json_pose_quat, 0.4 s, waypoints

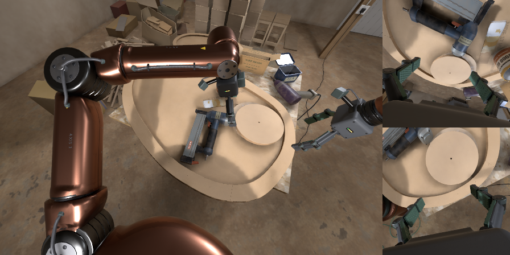R 729 -227 166, 8 33 -94, 97 -24 0, 130. L 720 34 176, 9 -33 -94, 96 27 0, 138. Camera 314 29 645, 47 22 -85, 43 -90 0
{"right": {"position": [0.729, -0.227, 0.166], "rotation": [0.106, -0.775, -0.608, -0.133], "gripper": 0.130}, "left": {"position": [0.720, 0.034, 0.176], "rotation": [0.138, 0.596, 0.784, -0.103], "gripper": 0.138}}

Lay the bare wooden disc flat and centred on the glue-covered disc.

{"right": {"position": [0.727, -0.193, 0.056], "rotation": [0.055, -0.899, -0.419, -0.118], "gripper": 0.097}, "left": {"rotation": [0.139, 0.596, 0.784, -0.103]}}
